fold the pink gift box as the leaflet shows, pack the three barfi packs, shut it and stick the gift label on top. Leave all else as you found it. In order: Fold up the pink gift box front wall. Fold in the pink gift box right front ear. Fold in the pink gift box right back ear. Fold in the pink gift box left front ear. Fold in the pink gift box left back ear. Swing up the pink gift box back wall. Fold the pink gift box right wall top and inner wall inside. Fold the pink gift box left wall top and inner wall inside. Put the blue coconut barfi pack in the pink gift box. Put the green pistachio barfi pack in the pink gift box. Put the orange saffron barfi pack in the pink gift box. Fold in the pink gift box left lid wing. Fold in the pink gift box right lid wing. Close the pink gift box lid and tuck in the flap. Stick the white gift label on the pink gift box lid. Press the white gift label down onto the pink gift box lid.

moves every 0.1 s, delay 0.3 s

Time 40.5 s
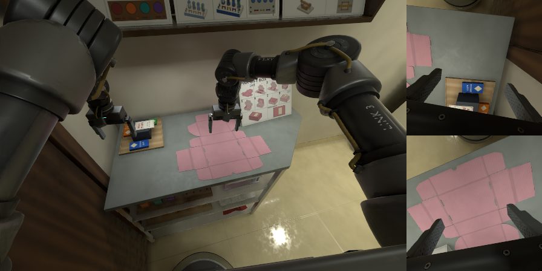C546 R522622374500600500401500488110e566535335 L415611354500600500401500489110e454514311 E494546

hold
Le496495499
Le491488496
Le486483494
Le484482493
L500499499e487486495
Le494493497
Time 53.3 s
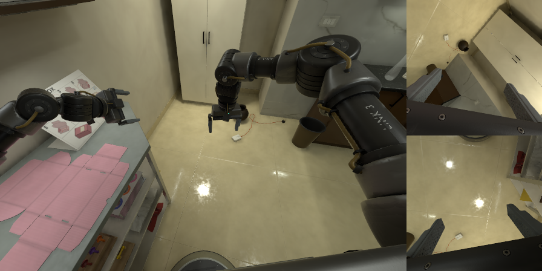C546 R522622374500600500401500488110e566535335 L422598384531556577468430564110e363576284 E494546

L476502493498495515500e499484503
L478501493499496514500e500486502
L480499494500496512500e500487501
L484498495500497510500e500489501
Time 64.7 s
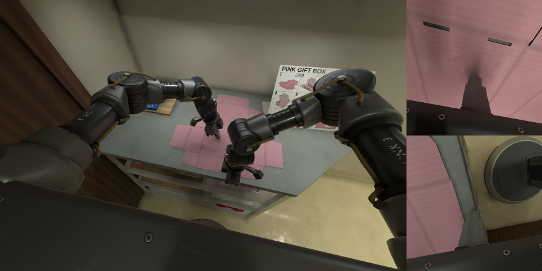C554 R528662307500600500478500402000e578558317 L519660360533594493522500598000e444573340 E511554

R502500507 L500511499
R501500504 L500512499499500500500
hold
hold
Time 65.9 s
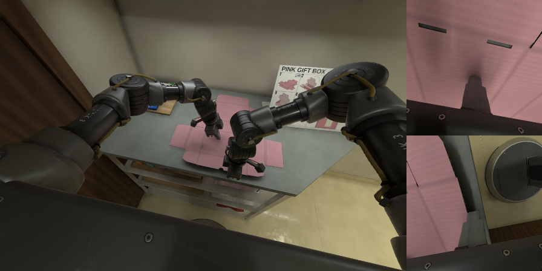C554 R530656312501600499479499402000e580553318 L520661362534594493522499598000e445574341 E511554

R496524483518500496500
R496529487517500496500
R499521498511500498500
R502509507506499499500
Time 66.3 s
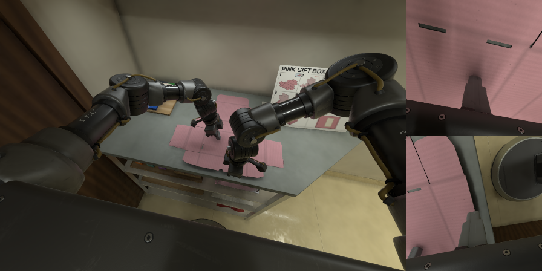C554 R530653312503600509478510403000e577550319 L519661361534594493522499598000e445574341 E511554

R504502512
R504500512502500499500
R503491512505500499500
R503482514509500498500
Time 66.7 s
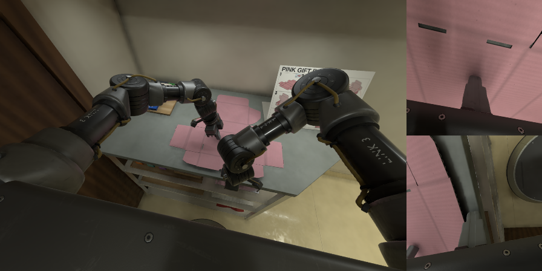C554 R529661310506596526479527406000e567558319 L520661361534594493522499598000e445574341 E511554

R504477520508500498500
R506478527505500499500
R508481534503501501500
R500506498499500500500 L502502503500500500510
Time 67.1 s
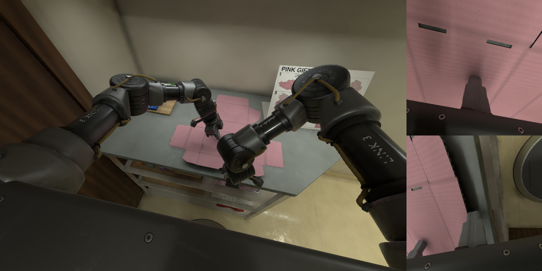C554 R530658313507594532480533408000e565555320 L519661362534594493522499598000e445574341 E511554

L501502503500500500505
hold
L499503499499500500500
hold
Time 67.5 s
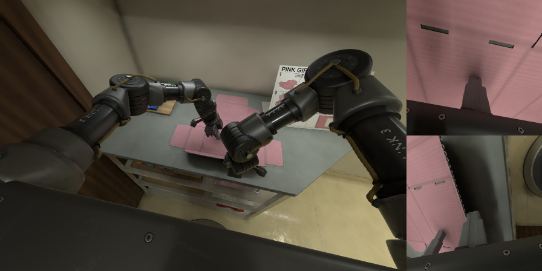C554 R531652319508593535480536409000e567550319 L519661362534594494522499598000e445574341 E511554

R500500499
R500504492497499501500 L500505499
R499508485494498502500 L500508499499499500500
R500515486493498502500 L500511499499498501500
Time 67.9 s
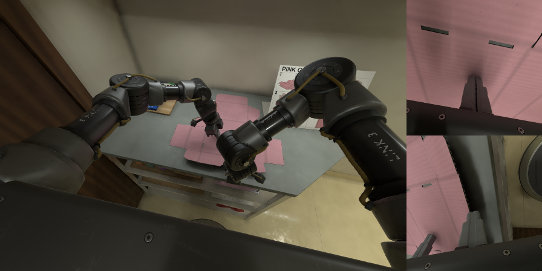C554 R531654315508594535480535409000e565552319 L520661362534594494522499598000e445574340 E511554

R500520492494499501500e508515499 L500513499498498501500
R500516498496500501500
L500513499499499501500
hold
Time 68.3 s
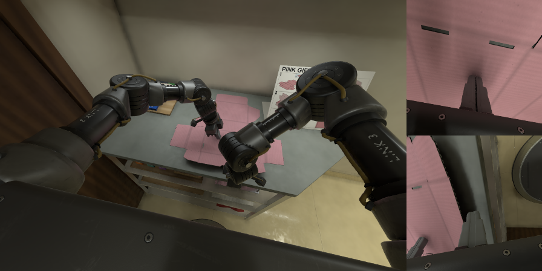C554 R530657311506596529481530406000e568555319 L520661362534594494521499598000e445574341 E511554

hold
hold
hold
hold
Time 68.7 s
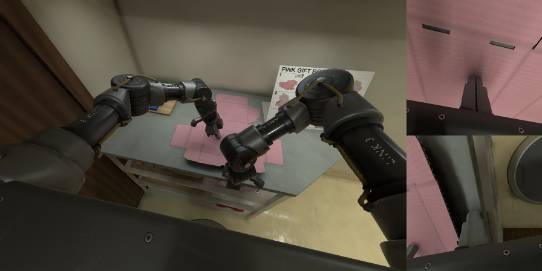C554 R530661310505596526481526405000e569558319 L520661363534594494519499598000e446574341 E511554

R502501503
R502501504
hold
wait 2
R502502506
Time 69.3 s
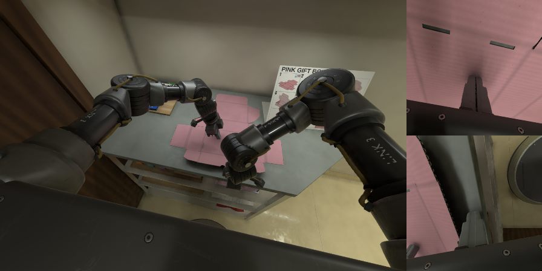C554 R530661310505596526481526405000e570558319 L520661363534594494519499598000e446574341 E511554

R503502511500500500500
R503502513501500500500
R503500513502500500500
R503493513505500499500
R503484514509500498500
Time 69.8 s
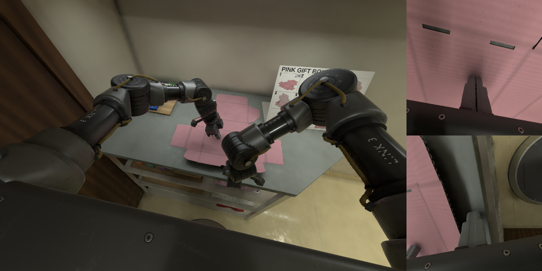C554 R531661312505596526481527405000e571558319 L520661363534594494519499598000e446574341 E511554

R503478517508500498500
R505477523505500499500
R507481530502500501500
R507486535500500503500e527484498
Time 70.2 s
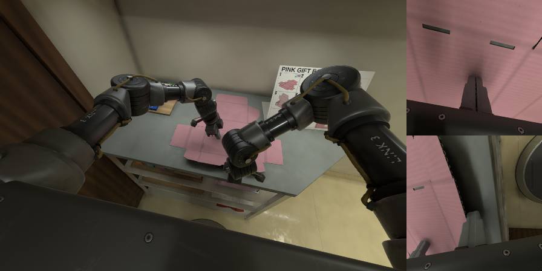C554 R532658317506594533482533408000e570556319 L520661363533594494519500598000e446574341 E511554

R508494537499500507500e541493494
R508500538499500510500e547501492
R509509537500500510500e543510492
R509517534500500507500
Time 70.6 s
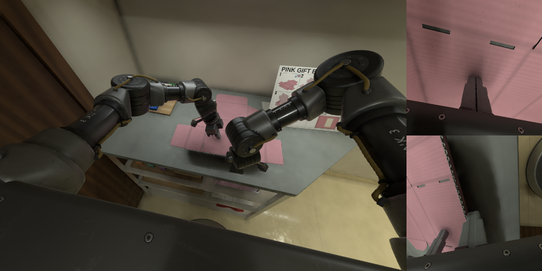C554 R534649326505593537482537409000e575548319 L520661363534594494519499598000e446574341 E511554

R507518525
R504515517
hold
R502506506
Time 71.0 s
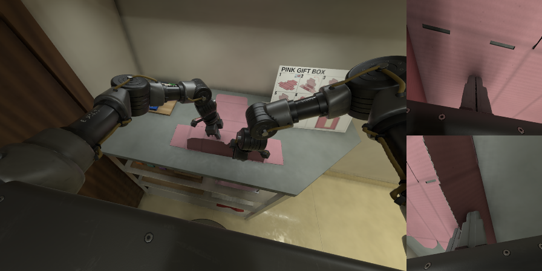C554 R536651339494593536478534409000e590551316 L520661363534594494519499598000e446575341 E511554

hold
hold
hold
R501493493498500501500
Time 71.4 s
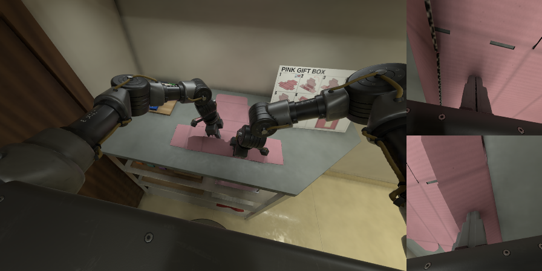C554 R537654343494593536478534409000e592553316 L520661363534594494519499598000e446575341 E511554

R501482481496500501500
R505482467493499501500e509481497
R511489458491499502540e515485495
R518497456491499502540
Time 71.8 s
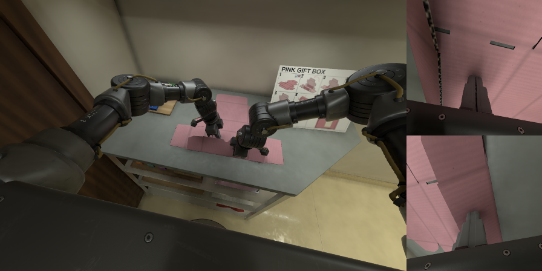C554 R537653342493593535478533408000e592552316 L520661363534594494519499598000e446575341 E511554

R522502459491499502540
R526508470494499501540
R529514479496499501540
R531518485497500500530
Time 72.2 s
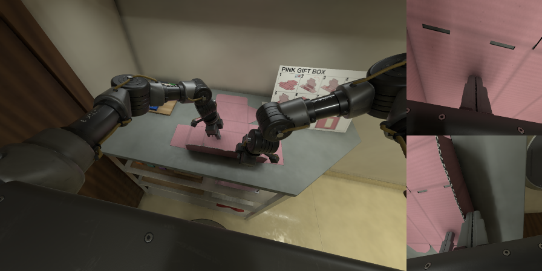C554 R540647326491596526478524405008e598546314 L520661363534594494519499598000e446575341 E511554

R532518487498500500500
R530517487498500500500
R528516488e528510482
R520513493498500500500
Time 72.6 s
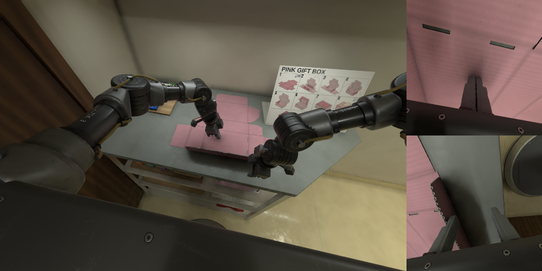C554 R551652316490597520479518404065e610551308 L520661363534594494519500598000e446574341 E511554

R511509499
hold
hold
hold
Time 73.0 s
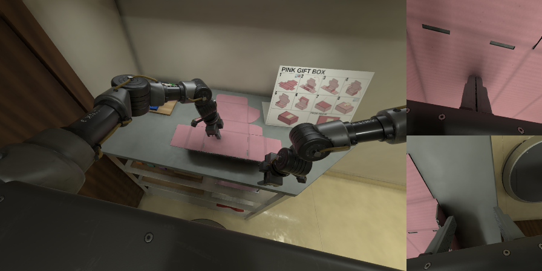C554 R561656311490597520480517404066e621554302 L520661363534594494519499598000e447575341 E511554

R506505518500502500500
R507504533502502499500
R504504543
R493499543499501500497
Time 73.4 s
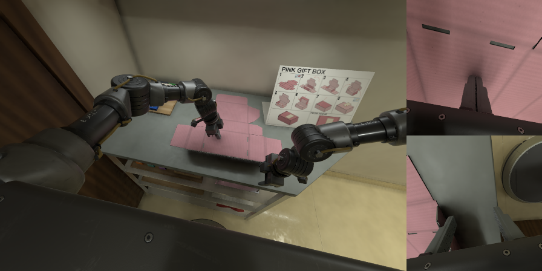C554 R561656311489597520480517404066e622554301 L520661363534594494519499598000e446575341 E511554

R481495539e475492517
R472495532500500500496e470492521
R465497521 L500513499
R462498513500500500484
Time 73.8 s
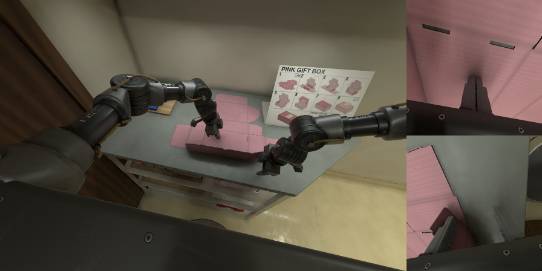C554 R561657324490597522478519404066e619554302 L519661363533594494519500598000e445574341 E511554

R465499504
R472497500499500501477
R483497500499500501500
R492498500498500501477
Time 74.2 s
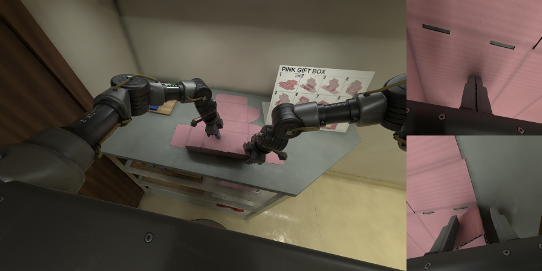C554 R549655332491597522478519404048e606552310 L520661363534594494519500598000e446574341 E511554

R498499500498499501500
R499498500498499501494
hold
hold
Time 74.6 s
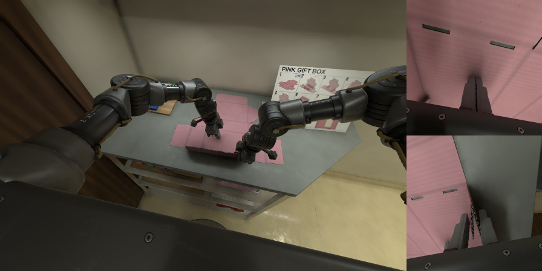C554 R541653332490597520478518404013e599552313 L520661363534594494519500598000e446574341 E511554

hold
R499499498498499501500
hold
hold
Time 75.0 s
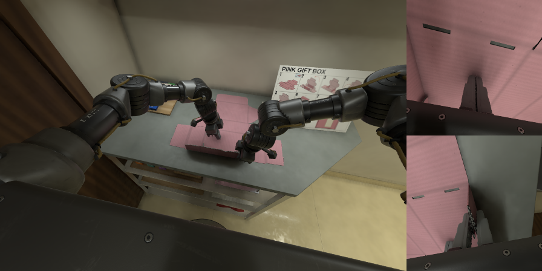C554 R540653332490597520478517404010e599552313 L520661362533594493519500598000e446574341 E511554

R500492499497499501518
R501485499497499501530
R503478500496499501500
R507478503496499501500e508478496
R513475510495499502500e513476493
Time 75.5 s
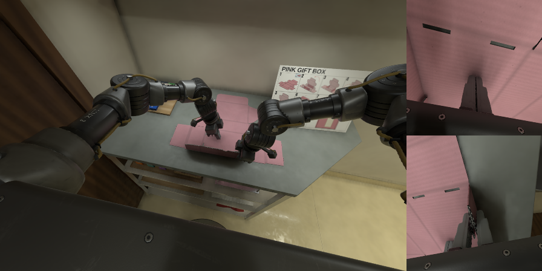C554 R540652332490598519478516404015e599552313 L520661362533594493519500598000e446574341 E511554

R519473514495498501460e516476491
R522479516496492500500e516480491
R521491514498485498500
R520500516500481497500
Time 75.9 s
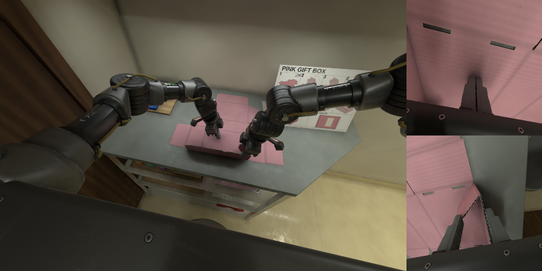C554 R544641333489598514479511403040e602543312 L520661362533594494519500598000e446574341 E511554

R520503516500480497500
R521504516500480497500
R522504516500480497500
R521504517500480497500
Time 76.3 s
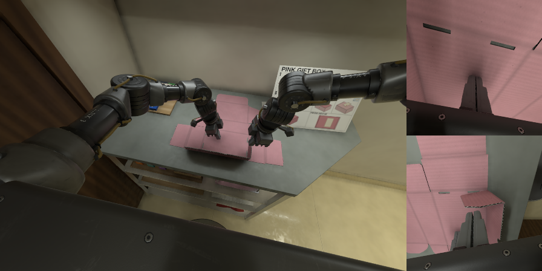C554 R551637339489599510500510400000e606538309 L520661363533594494519500598000e446574341 E511554

R521505517500480497500
R520505516501480497500
R521505516501480497500e499497500
R520506517500480497500
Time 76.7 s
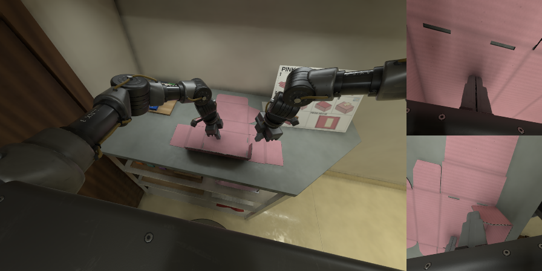C554 R559638345491599507528509404000e608537309 L519661363533594494519500598000e446574341 E511554

R518507518500480497500e498506502
R518510519501480497500
R518512520501480497500e497512503
R517515521502480496500e493515505
